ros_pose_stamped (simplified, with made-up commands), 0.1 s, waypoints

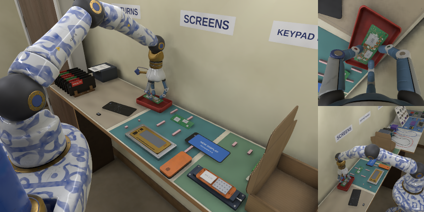R 505 -357 866, 1 4 -100, 66 -75 -2, 41, tips 0 -29 147, 24 15 146, -24 15 146. Base. Camera -416 -290 1360, 85 -8 -51, -10 -100 -1
pose: {position: {x: 0.5045, y: -0.3571, z: 0.8664}, orientation: {x: -0.934, y: -0.355, z: -0.009, w: 0.016}}
gripper: {position: 0.0415}
thumb: {thumb_x: 0.0000, thumb_y: -0.0292, thumb_z: 0.1468}
index: {index_x: 0.0244, index_y: 0.0147, index_z: 0.1460}
middle: {middle_x: -0.0244, middle_y: 0.0147, middle_z: 0.1465}
base: {forward: 0.0000, left: 0.0000, turn_left: 0.000}

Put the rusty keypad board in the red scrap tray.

pose: {position: {x: 0.5021, y: -0.3609, z: 0.8464}, orientation: {x: -0.923, y: -0.384, z: 0.007, w: 0.007}}
gripper: {position: 0.0392}
thumb: {thumb_x: 0.0000, thumb_y: -0.0274, thumb_z: 0.1463}
index: {index_x: 0.0242, index_y: 0.0138, index_z: 0.1459}
middle: {middle_x: -0.0237, middle_y: 0.0131, middle_z: 0.1461}
